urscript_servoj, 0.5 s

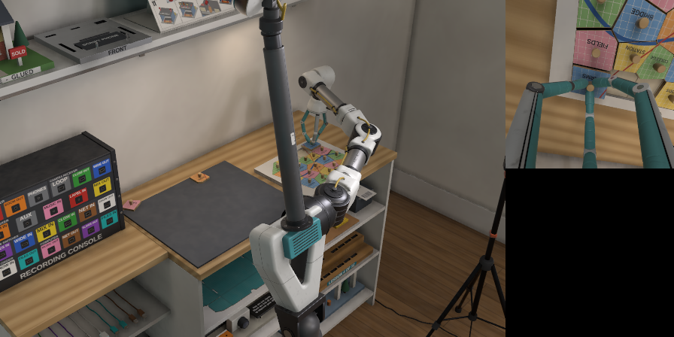R joints 113 74 -85 64 88 -100 -84, 563 -721 44, 9 3 -100, 27 96 6, 8, tips 0 -9 199, 9 5 199, -10 6 199. Torso joints 197. Base. Camera -839 1088 1332, 59 -61 -53, -72 -69 0
servoj([1.9760, 1.2953, -1.4921, 1.1181, 1.5436, -1.7540, -1.4707])
rq_move(243)
set_thumb([0.000, -0.009, 0.199])
set_index([0.009, 0.005, 0.199])
set_middle([-0.010, 0.006, 0.199])
set_torso([0.197])
set_base([0.000, 0.000, 0.0000])

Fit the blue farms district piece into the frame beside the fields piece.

servoj([1.9712, 1.3095, -1.4939, 1.1329, 1.5488, -1.7477, -1.4693])
rq_move(255)
set_thumb([0.000, -0.002, 0.196])
set_index([-0.002, 0.000, 0.195])
set_middle([0.000, 0.000, 0.195])
set_base([0.000, 0.000, 0.0001])
